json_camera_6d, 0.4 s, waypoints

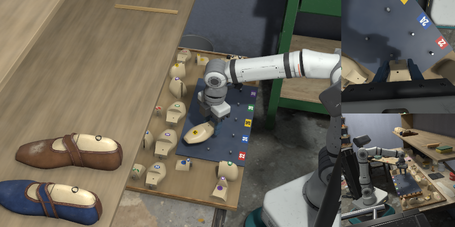R 134 41 1708, -1 72 70, 57 57 -58, 45. Base. Camera 1293, 0 -72 -70
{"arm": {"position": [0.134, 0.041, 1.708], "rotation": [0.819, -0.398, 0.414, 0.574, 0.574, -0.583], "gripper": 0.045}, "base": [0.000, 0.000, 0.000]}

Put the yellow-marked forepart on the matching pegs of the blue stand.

{"arm": {"position": [0.170, 0.013, 1.757], "rotation": [1.000, 0.025, -0.019, -0.031, 0.704, -0.710], "gripper": 0.035}, "base": [0.000, 0.000, 0.000]}
